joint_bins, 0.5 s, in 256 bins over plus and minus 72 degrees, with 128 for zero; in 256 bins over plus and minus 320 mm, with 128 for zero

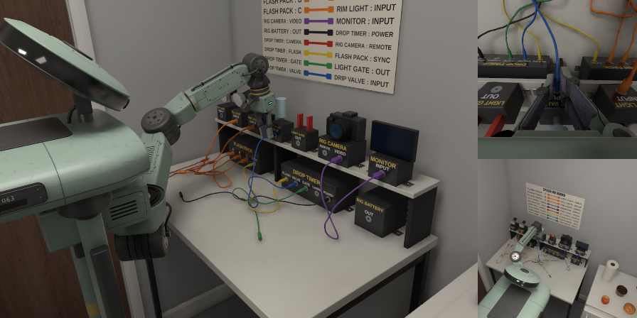R joints -61 117 76 66 -108 -102 -13, 784 223 208, 18 1 -98, -2 100 0, 9. Torso joints 574. Base. Camera 4 -787 630, 50 78 -37, 83 -56 -6

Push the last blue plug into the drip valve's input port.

127 127 127 129 128 130 128 46 128 128 128 128
